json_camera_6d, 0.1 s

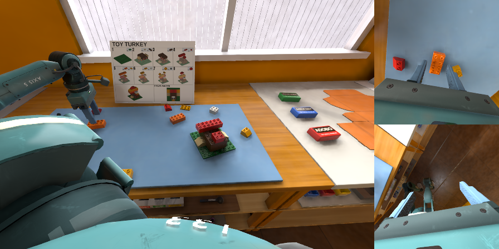R 454 97 59, 0 75 66, 79 40 -46, 110. L -375 -33 572, 0 75 66, 21 64 -74, 48. Base. Head 38 41. Camera 412, 0 -75 -66
{"right": {"position": [0.454, 0.097, 0.059], "rotation": [0.613, -0.521, 0.594, 0.790, 0.405, -0.461], "gripper": 0.110}, "left": {"position": [-0.375, -0.033, 0.572], "rotation": [0.978, -0.135, 0.162, 0.210, 0.643, -0.736], "gripper": 0.048}, "base": [0.000, 0.000, 0.000], "head": [0.660, 0.719]}

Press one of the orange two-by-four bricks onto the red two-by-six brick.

{"right": {"position": [0.454, 0.097, 0.059], "rotation": [0.613, -0.521, 0.594, 0.790, 0.404, -0.461], "gripper": 0.110}, "left": {"position": [-0.373, -0.020, 0.581], "rotation": [0.980, -0.128, 0.154, 0.200, 0.644, -0.738], "gripper": 0.048}, "base": [0.000, 0.000, 0.000], "head": [0.659, 0.719]}
